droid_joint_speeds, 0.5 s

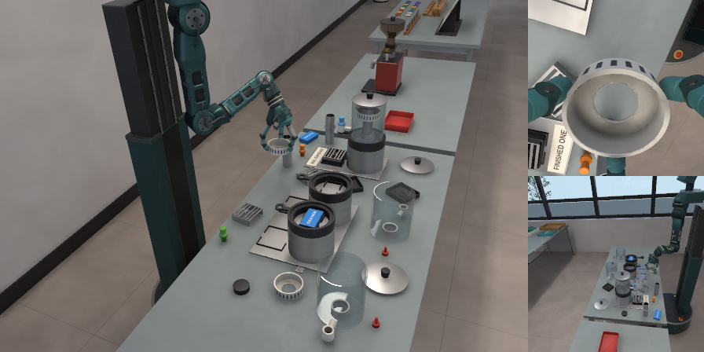R joints -53 -7 122 -36 -97 -123, 287 175 188, -3 -2 -100, -97 25 3, 79, tips 0 -49 152, 42 24 152, -40 23 152. Torso joints 811. Base. Camera 880 -1210 1008, -37 76 -54, 91 40 -5

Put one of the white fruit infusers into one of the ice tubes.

[-0.49, 0.35, -0.34, 0.06, 0.16, -0.18, 0.56, 0.000, 0.000, 0.000, 0.000, 0.000, 0.000, 0.000, 0.000, 0.000, 0.000, 0.000, 0.000, 0.000]
